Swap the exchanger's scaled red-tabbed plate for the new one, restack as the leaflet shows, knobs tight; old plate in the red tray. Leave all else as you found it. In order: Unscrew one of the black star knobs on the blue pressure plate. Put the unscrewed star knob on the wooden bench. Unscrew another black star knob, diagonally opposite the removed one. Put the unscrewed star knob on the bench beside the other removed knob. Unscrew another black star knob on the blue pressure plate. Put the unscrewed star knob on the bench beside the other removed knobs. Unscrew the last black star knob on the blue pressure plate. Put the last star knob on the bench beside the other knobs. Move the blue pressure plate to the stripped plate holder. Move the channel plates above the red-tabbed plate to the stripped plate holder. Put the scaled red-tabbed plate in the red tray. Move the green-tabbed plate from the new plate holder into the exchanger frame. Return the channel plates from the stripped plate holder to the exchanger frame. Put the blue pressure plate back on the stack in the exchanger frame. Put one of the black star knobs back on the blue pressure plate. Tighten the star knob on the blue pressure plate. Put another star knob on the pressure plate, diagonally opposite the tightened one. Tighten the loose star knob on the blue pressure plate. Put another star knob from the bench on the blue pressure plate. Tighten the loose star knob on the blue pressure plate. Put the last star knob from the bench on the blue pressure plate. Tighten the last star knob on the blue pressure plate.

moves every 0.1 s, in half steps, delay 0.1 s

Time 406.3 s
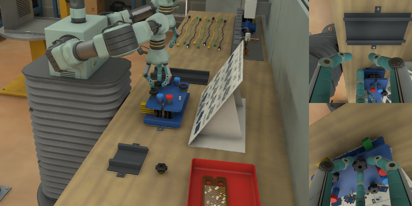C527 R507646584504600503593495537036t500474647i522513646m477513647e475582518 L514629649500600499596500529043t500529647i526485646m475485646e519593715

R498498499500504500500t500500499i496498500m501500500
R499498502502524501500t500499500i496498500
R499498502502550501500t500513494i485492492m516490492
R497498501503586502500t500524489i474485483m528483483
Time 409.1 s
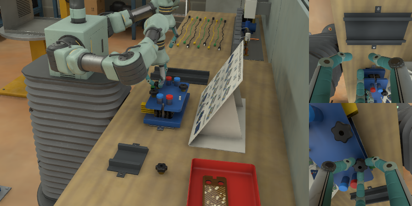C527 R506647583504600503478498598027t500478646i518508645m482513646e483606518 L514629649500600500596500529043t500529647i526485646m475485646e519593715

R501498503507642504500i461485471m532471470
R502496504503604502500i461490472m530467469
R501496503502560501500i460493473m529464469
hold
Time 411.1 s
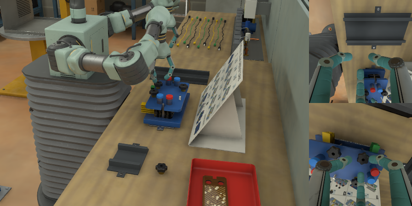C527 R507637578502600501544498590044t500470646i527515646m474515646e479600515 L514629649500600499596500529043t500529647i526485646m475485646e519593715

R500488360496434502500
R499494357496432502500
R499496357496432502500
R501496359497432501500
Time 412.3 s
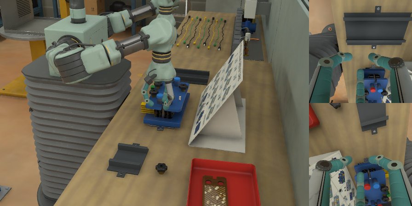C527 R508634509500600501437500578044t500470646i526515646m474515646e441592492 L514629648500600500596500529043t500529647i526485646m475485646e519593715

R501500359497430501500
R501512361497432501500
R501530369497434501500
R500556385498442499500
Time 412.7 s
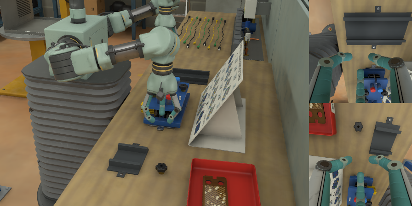C527 R508635486500600501412499548044t500470646i526515646m474515646e440592491 L514629648500600500596500529043t500529647i526485646m475485646e519593715

R499586408498454499500
R499598437498468499500
R499594466498482499500
R499568487
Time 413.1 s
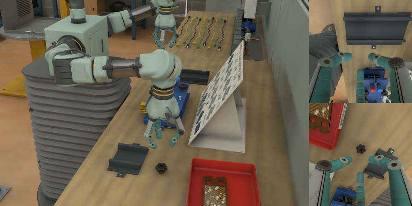C527 R508649471500600500403499524044t500470646i526515646m474515646e441598490 L514629648500600500596500529043t500529647i526485646m475485646e519593715

R498538499
hold
R498500503498500499500
hold
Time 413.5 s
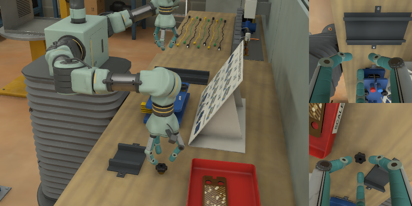C527 R508656469500600500403500522044t500470646i526515646m474515646e440601489 L514629648500600500596500529043t500529647i526485646m475485646e519593715

hold
R499512504
R500528507
R499538509
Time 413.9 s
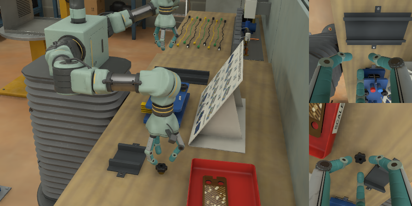C527 R509656470500600500403500522044t500470646i526515646m474515646e440601489 L514629648500600500596500529043t500529647i526485646m475485646e519593715

R498534506
R498528503
R498524503
R498518503
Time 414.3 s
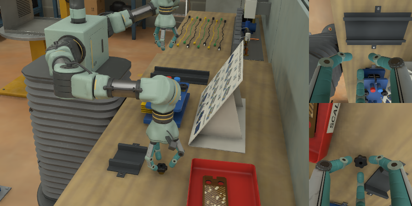C527 R509663470500600500403500522044t500470646i526515646m474515646e440605489 L514629648500600500596500529043t500529647i526485646m475485646e519593715

R499508504500498500500
hold
hold
hold
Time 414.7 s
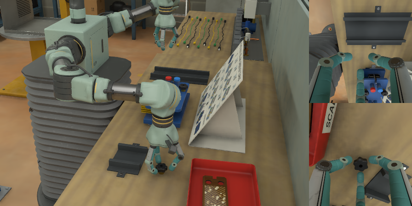C527 R509665470500600500402500522044t500470646i526515646m474515646e440606488 L514629648500600500596500529043t500529647i526485646m475485646e519593715

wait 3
R498494503
hold
hold
R498496503
hold
hold
Rt500504500i496498500m503498500
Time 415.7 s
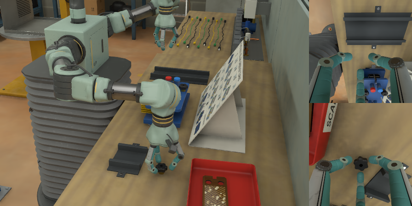C527 R509665471500600500402500522044t500470646i526515646m474515646e440605488 L514629648500600500596500529043t500529647i526485646m475485646e519593715

hold
Ri496498500m503498500
Rt500504500i496498500m503498500
Ri496498500m503498500
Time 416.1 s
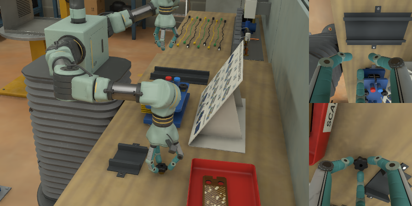C527 R509665471500600500402500522036t500474646i522513647m477513646e440605488 L514629648500600500596500529043t500529647i526485646m475485646e519593715

Rt500504500i496497500m503498500
Rt500499500i500499500m503498500
R498494503t500502499i496498498m503499499
R498482503t500507497i490494495m509495496
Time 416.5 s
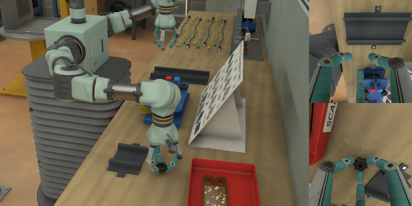C527 R509665471500600500402500522033t500475646i521512647m479512647e440605488 L514629648500600500596500529043t500529647i526485646m475485646e519593715

R498464503t500512496i485492493m513493494
R500430507500496500500t500509497i489494495m510494495
R502402516500488500500
R505380532500472500500
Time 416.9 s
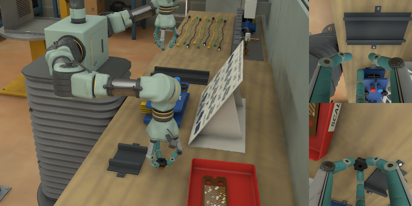C527 R509657471500600500402500520030t500477646i519512646m480511646e440601489 L514629648500600500596500529043t500529647i526485646m475485646e519593715

R509374552500452500500
R514384579499426502500
R519402602499404502500
R523428621499384502500
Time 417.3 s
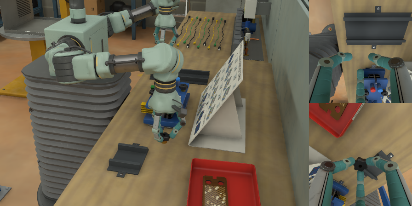C527 R511638482500600500401500485030t500477646i519512646m480511646e442591492 L514629648500600500596500529043t500529647i526485646m475485646e519593715

R525452632500372500500i489493495m511494495
R526472638500364500500t500510496i487492494m512493494
R526486640500360500500t500511495i485491493m514492493
R525494642502360501500t500512495
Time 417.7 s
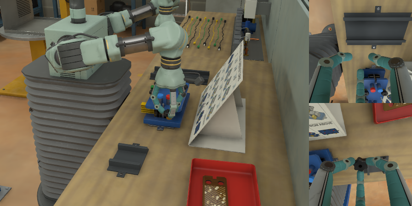C527 R516632503500600499438499422029t500477646i519511646m480511646e446585496 L514629648500600500596500529043t500529647i526485646m475485646e519593715

R527498643502360501500
R527498643502360501500
R528498642500360500500
R528496642500360500500
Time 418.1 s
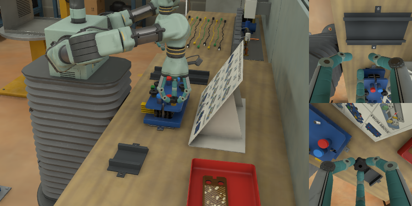C527 R520632526500600499512499401029t500477646i519511646m480511646e455581502 L514629648500600500596500529043t500529647i526485646m475485646e519593715

R528496642500362500500
R526498640502362501500
R524500637502366501500
R519514612502390501500
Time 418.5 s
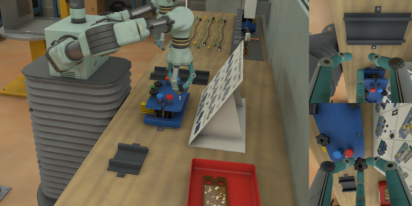C527 R525632549500600499579500438029t500477646i519511646m480511646e466578512 L514629649500600500596500529043t500529647i526485646m475485646e519593715

R514524579500422500500
R505524542500458500500
R501514517501480498500t500508497i490494495m509494496
hold
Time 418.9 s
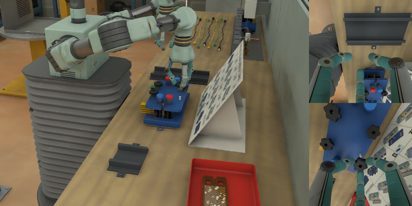C527 R527636559500600499595500469029t500477646i519511646m480511646e471578517 L515629649500600499596500529043t500529647i526485646m475485646e519593715

hold
hold
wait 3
R497498498
hold
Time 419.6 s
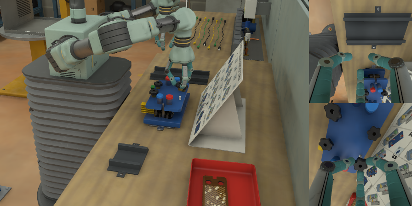C527 R527636559500600500595500470030t500477646i519511646m480511646e471579516 L514629649500600499596500529043t500529647i526485646m475485646e519593715

hold
R498498499
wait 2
R499508497
R501518496
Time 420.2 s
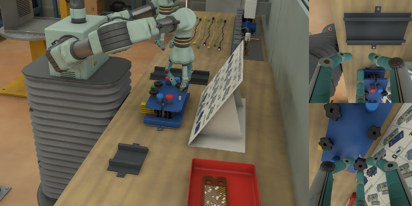C527 R527636559500600500595500470030t500477646i519511646m480511646e471579516 L514629649500600499596500529043t500529647i526485646m475485646e519593715

R500526493
R498528496
R498524499
R497518501
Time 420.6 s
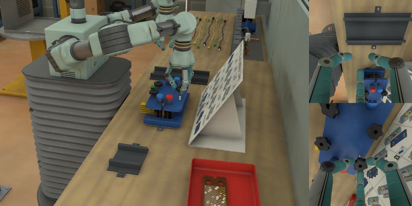C527 R528641558500600500595500470030t500477646i519511646m480511646e471581515 L514629649500600499596500529043t500529647i526485646m475485646e519593715

R499514502
R497512501
R497512501
R498512499
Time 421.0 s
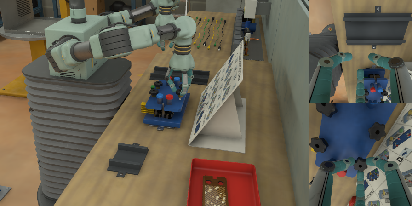C527 R528644558500600500595500470030t500477646i519511646m480511646e472583514 L514629649500600499596500529043t500529647i526485646m475485646e519593715

hold
hold
Rt500509496i489493495m510493495
Rt500508497i490494496m509494496
